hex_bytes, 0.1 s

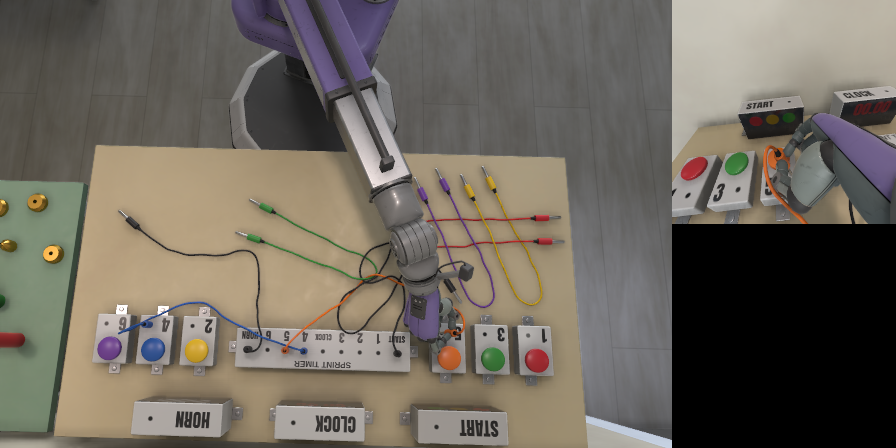R 225 1010 21, 62 75 -21, -40 7 -91, 0, tips 19 38 106, 19 58 103, 7 32 70, -8 29 64, -17 31 56. Base. Camera 1120, 0 97 23, 100 0 0

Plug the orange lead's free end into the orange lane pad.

7CB80182D7AB87589EFEA800800800800800800800800800800800800800800800800800800
